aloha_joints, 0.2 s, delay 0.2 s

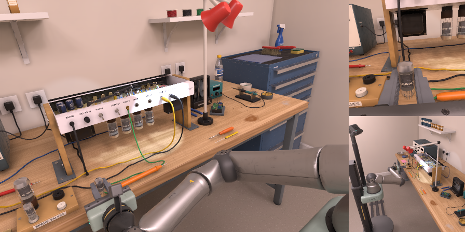R joints -4 114 90 105 154 108 -96, 523 418 881, 100 1 0, 1 -100 0, 20. Torso joints 464. Base. Camera 10 489 1291, 76 -50 -42, -57 -82 -6
[-0.078, 1.993, 1.564, 1.839, 2.694, 1.887, -1.679, 0.18, 0.464, 0.000, 0.000, 0.000]

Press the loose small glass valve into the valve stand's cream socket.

[-0.173, 1.977, 1.606, 1.661, 2.721, 1.804, -1.641, 0.00, 0.464, 0.000, 0.000, 0.000]
